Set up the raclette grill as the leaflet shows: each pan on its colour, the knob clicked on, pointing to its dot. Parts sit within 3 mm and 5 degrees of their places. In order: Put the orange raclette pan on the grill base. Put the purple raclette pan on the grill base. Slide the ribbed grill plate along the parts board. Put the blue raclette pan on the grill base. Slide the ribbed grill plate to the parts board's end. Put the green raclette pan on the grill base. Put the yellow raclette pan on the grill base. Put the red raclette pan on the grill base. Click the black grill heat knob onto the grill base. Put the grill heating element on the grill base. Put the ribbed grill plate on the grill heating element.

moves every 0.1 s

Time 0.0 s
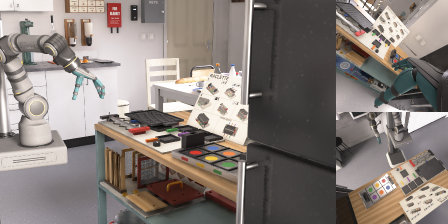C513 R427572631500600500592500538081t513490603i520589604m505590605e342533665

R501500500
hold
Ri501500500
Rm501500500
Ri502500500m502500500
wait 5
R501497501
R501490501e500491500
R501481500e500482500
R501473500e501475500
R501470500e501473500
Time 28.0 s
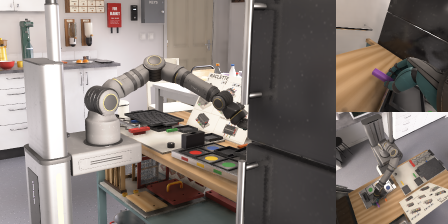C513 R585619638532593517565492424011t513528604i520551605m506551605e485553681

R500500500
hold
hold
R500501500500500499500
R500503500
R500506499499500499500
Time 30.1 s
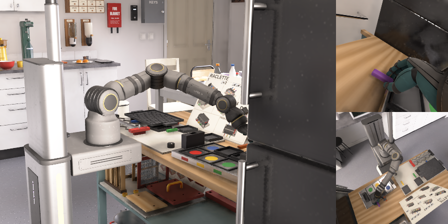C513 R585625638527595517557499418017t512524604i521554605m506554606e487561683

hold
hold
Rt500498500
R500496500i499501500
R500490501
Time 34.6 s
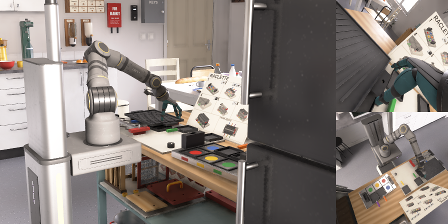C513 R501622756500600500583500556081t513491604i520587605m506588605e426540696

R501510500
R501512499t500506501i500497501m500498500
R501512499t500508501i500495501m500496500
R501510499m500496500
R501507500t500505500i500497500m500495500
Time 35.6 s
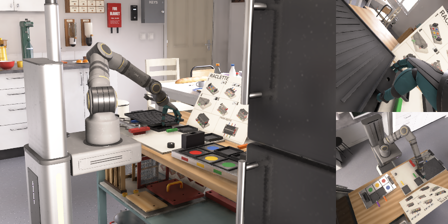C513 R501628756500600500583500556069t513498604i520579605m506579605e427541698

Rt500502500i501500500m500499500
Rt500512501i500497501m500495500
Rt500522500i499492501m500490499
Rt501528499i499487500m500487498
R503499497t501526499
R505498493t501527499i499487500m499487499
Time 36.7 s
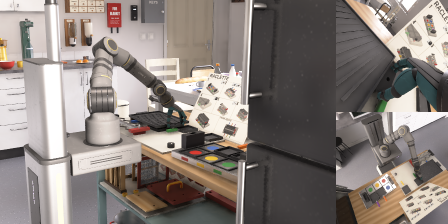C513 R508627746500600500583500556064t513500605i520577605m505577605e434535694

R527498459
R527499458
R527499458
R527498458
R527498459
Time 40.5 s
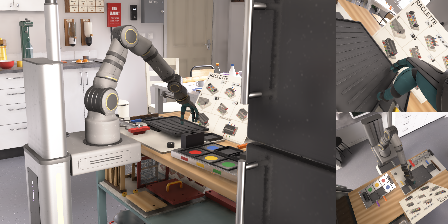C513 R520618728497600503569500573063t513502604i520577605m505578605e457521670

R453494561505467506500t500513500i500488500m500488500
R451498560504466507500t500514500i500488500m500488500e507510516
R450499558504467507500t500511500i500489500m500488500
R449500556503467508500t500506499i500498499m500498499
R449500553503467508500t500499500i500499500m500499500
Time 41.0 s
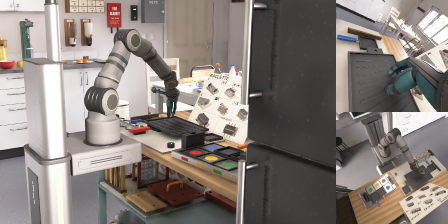C513 R498616753485599503527501596030t513518604i520561605m505561605e460525676

R449500550502466508500t500499500i500499500m500499500
R450500548501466508500t501508499i500494500m500493499
R451500545500467508500t500501500i500499500m500498500
R452501543500467508500t500505500i500498500m500498500
R455503539499468508500t500498501i500501501
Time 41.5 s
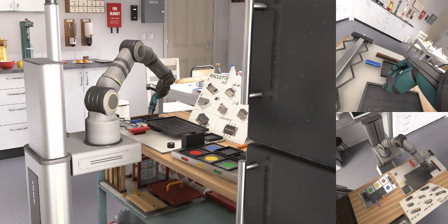C513 R476616772475597493478501597026t513521604i520559605m505559605e463537689

R458507534499470507500
R466514526499476506500
R475520519499482504500t500499500i500500499
R485519512499488503500
R492513507500493502500
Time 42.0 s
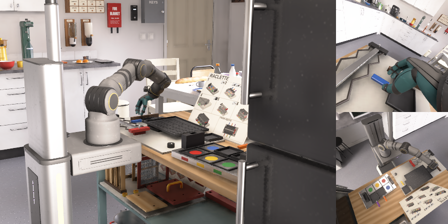C513 R462622783472594481446501584026t513520605i520559605m505558605e463558701

R496506503
hold
hold
R501500499
hold
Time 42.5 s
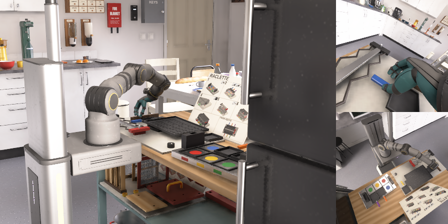C513 R461624784471594480444500583027t513520605i520559605m505558605e463561702

hold
hold
hold
R501498499
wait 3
R501503499
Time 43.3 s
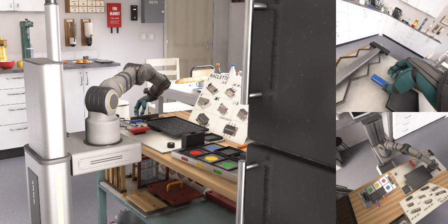C513 R461624784471594481444500583027t513520605i520559605m505558605e463561702

R502507500
R502512500
R502514500500500499500t500504500i500499500m500498500
R501513500t500506500i500493500m500495500
R501511499i500491500
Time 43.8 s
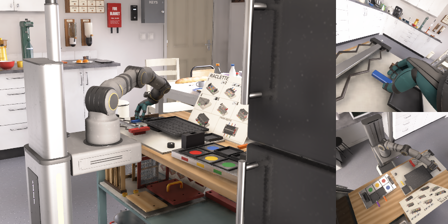C513 R461629784472594480444501583020t513523605i520556605m505555605e464564703

R501508499t500505500i500496500m500495500
R501505499t500505500i500496500m500495500
Rt500509497i499497499m500497499
Rt502520492i498490497m499492496
Rt503528486i498486494m499488493
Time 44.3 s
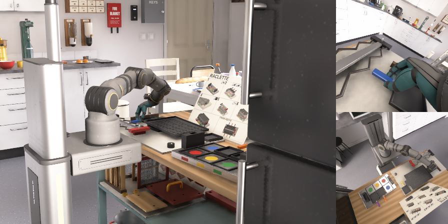C513 R461631784472594481444500583011t513528604i519552605m505552605e464566703

Rt503525488i498487495
Rt503526488i498486494m500487494
hold
R500496499i498486495
R500489499t502525489i498488495m498489495
R501477499t502523490i498488496
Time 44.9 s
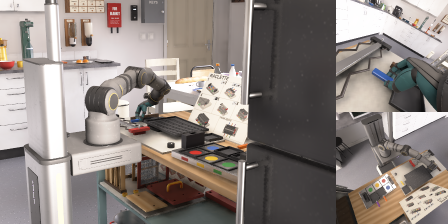C513 R461629784472594480444501583010t513528604i519551605m506551605e464565703

R501463499500501500500t502521491i498489496m498490495
R504454497500503500500t502521492m499490496
R506452495500506500500t502520492i499489496e495467490
R508460494500507500500e495470489
R506473494500507501500t502519493m500491496
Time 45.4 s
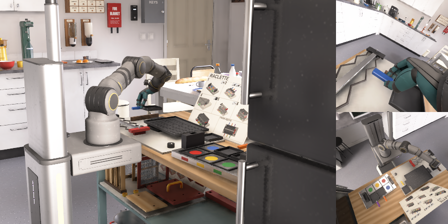C513 R463612783471594482449501586011t513528604i520551605m505552605e462554700

R505485496i498490497
R503493497500502500500t502518493
Ri498491497
Rt502517494i499491497m500492496
hold
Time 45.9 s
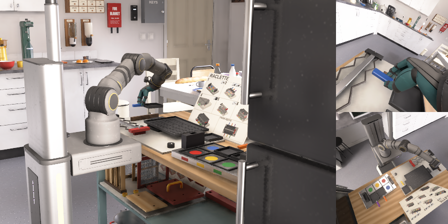C513 R464610782470594483452501588011t513528604i520551605m506552605e462550698

hold
R505492497500504500500
R510486493500509500500
R518480487500517500500
R525479481500523500500
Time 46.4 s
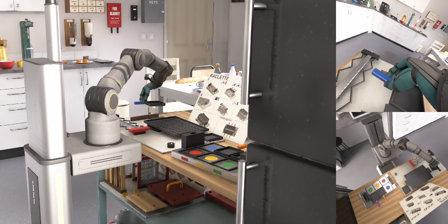C513 R467606780468594487463501593011t513528604i520551605m506552605e462545695

R531483476500528500500
R535490473499531500500
R537495471499532500500
R538498470499533500500
R539499468499533500500
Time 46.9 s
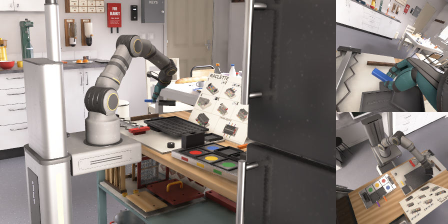C513 R482602770465594502508501600011t513528604i520551605m506552605e460531683

R540499467499533500500
R540499465499532500500
R540499464499532500500
R540500462499533500500
R540500461500533501500
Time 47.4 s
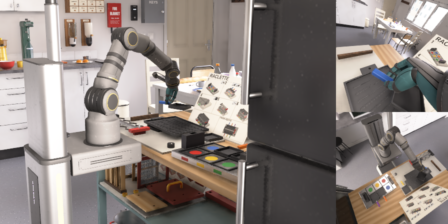C513 R500602756469594517554503584011t513528604i520551605m506552605e457523673

R540500459500533501500
R540499458500532501500
R539499456499532500500
R538500455499532500500
R538500453499533500500
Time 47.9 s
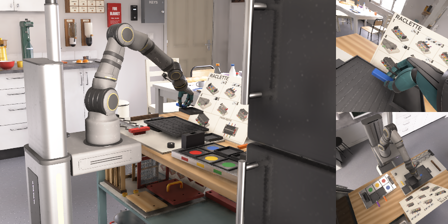C513 R517602738479593529587504550011t513528604i520551605m506552605e453519667

R537500453499533500500e488498502
R536500451500533501500e488499506
R535500450500533501500t502516494i499492497
R534500449500533500500
R533500448499533500500
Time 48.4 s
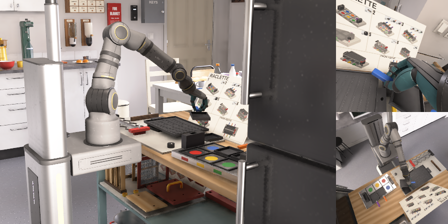C513 R533603718494593536600505503011t513528604i520551605m506552605e449519669

R532499448499533500500
R531499447499533500500t503518494i498491497m499491496
R529499446500533500500
R527499446500532500500
R525499446500532501500
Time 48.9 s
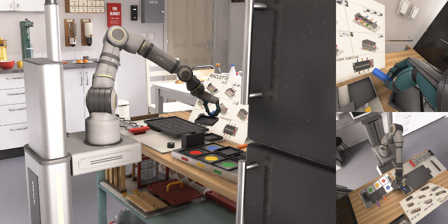C513 R547603696511593536590506457011t514528604i520551605m506551605e447523679

R524499446499532501500
R522500449499531500500t502516494i499491497m499492497
R519501453499529500500
R514507462500523500500i499492497
R510515471500517500500t501515494
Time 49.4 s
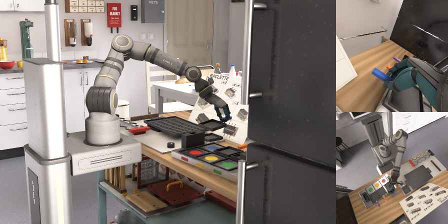C513 R556604676523593528565507424011t514528604i520551605m506551605e452533689

R506527483500511500500t501514495m499493496
R503536490
R501536495500503500500t502517494m499492496
R500530498t502519493i498491497
R500520499t502520492i498490496m500491496
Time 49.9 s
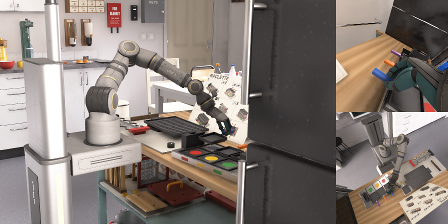C513 R557617673525593526559507419011t513528604i520551605m505551605e458539693

R500512500
Rt502520492
Rm499490495
hold
hold
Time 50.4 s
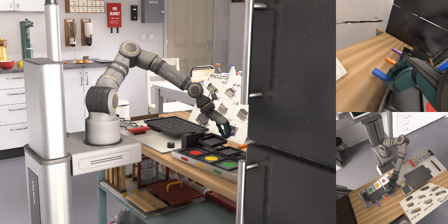C513 R557619673525593526559507419011t513528604i520551605m506551605e459540693

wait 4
R501502499500500502500
R501505499500500503500
R502508499500499503500
R501509500
R501508500500499501500
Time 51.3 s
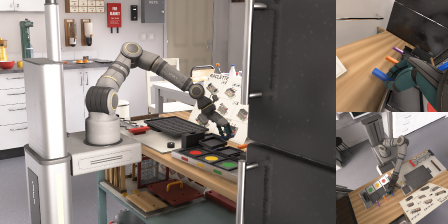C513 R557622673523594527559509420011t513528604i520551605m506551605e460541693

R500506499500498501500
R500504498500496501500
R500503496499493500500
R500502496498492500500
R500503498496492500500
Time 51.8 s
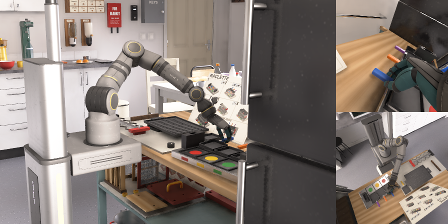C513 R557624672520594527564508424011t513528604i520551605m506551605e462539690

R500504500494495499500
R500505501493497499500t501515495i499492498m499493497
R500504501494500499500t500505498i500497499m500498499
R500503501496501499500t499500500i500501500m500501500
Rt500499500m500502500
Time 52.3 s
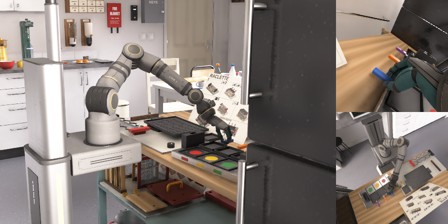C513 R557626672521596520567501426013t514526604i521552605m505551605e461542693

Rt500499500i500502500m500502500
Rt500498500i500502500m500503500
Rt499494500i500506500m500505500
hold
R500500500m500504500
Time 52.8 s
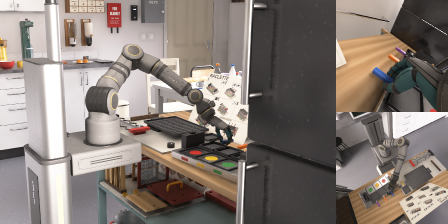C513 R557626672521596520567500426023t513521605i520557605m505557605e461543694

hold
R500497500
R500490500
R498482504499496501500
R496474510499491502500
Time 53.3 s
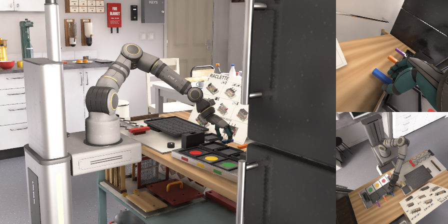C513 R557623672521596519568500426027t513520604i520559605m505559605e460541694

R491474520498484502500t500494500i500506500m500506500
R487480528496477503500t500489500i500512500m500512500
R484488535495471503500t500484500i500516500m500516500
R482495538495469504500t500482500i500517500m500518500
R480498540495468504500t500482500i500518500m500518501
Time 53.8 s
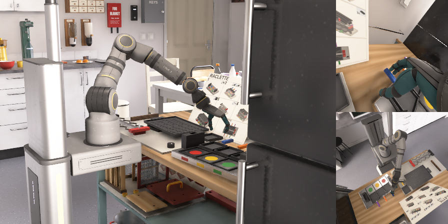C513 R550616684510598519588500452058t513505605i520575605m505575605e454531686

R479499540494467503500t500486499i499511500m500513500
R478499539494467502500m500507500
R478499539494467501500i500502500
R477499538494467501500
R477499538494467500500
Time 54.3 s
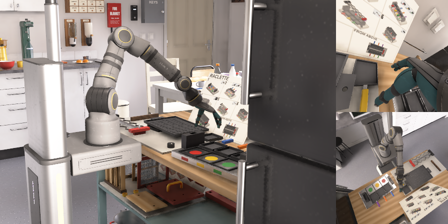C513 R540616700500599512600500499081t513491604i520587605m505588605e452523677

R476501537494468500500
R477504535494470499500
R479510530495473499500
R483517524496478499500
R488519516498485500500
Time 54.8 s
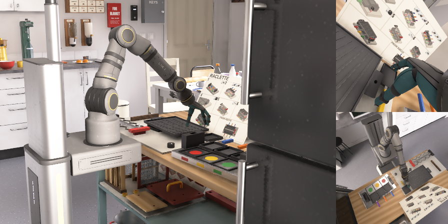C513 R530619714499600503591500541081t513491604i520586605m505588605e455521671

R493516510499491500500
R497509505
R499504502500498500500
hold
hold
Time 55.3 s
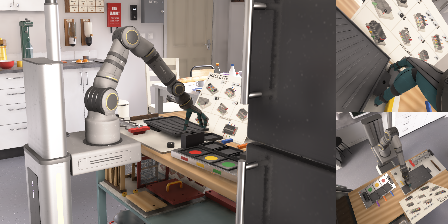C513 R528623717499600501588500548081t513491604i520586605m505588605e459522671

hold
R500503499
R500507499
R500511499
R501513499t500505501i500499500m500497500
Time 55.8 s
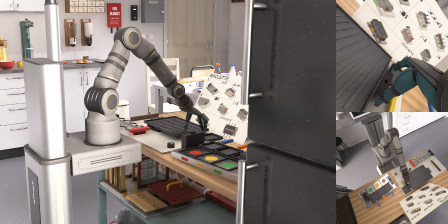C513 R528625716499600501588500548081t513491604i520586605m505588605e460523671

R501512500t500508501i500493500m500492500
R501509500i500492500m500490500
R500507500t500505500i500494499m500495500
Rt500504500i500505499m500496500
R500503499t500504501i500501500m500498500
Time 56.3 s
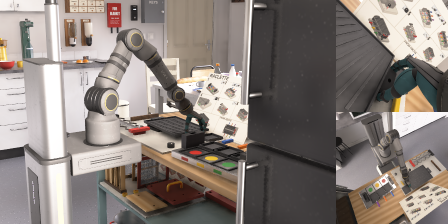C513 R528629717499600501588500548069t513499604i520581605m505580605e462525672

Rt500514501i499495501m500493500
Rt501523500i499488501m500488499
Rt501525500i499488501m500486499
Rt501524499m499485499
Rt501524499
R500499500
R500497500
R499496502
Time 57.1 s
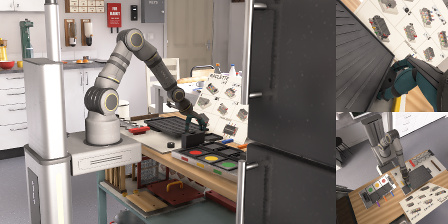C513 R528629716499600501588500548065t513501605i520578606m505579605e462525672

R498496505
R493496512
R487497520
R482497529
R477498536499499499500
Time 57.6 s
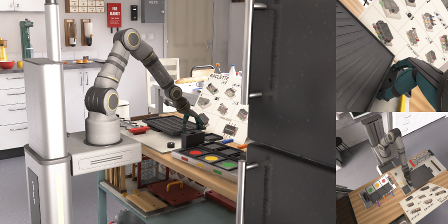C513 R524628722499600501588501548065t512501605i519578606m505579605e457525677

R476499538
R476500538
R479500533
R483500526
R488500518
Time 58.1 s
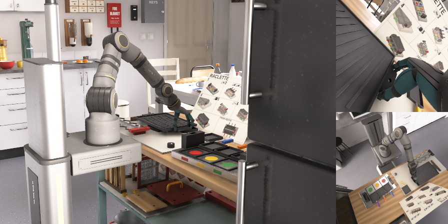C513 R514628736499600500587500549065t512501605i519578606m505579605e445529687

R493500510
R497500505t501512501i500494501m500493500
R499500502500499500500t501500500i500499500m500499500
Rt500499500i500501500m500501500
Rt500499500i500502500m500502500
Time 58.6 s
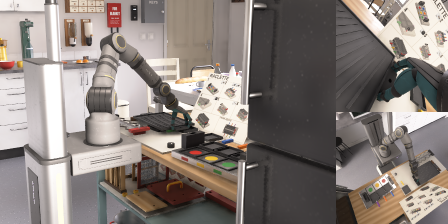C513 R513628739500600500587500549068t512499605i519579606m504580605e443530688

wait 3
Ri500499500
hold
R501498499t501499501i500501500m500501500
R501496499i500501500
R500495501
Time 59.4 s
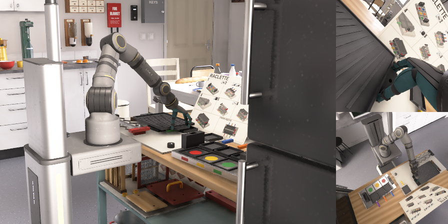C513 R513628739500600500587500549072t513497605i519581606m504582605e443530688

R498496504t500501500
R495497509t500500499i500501500m500502500
R491499514t500499500
R486499521i501501500
R481500527t501498500e476515516
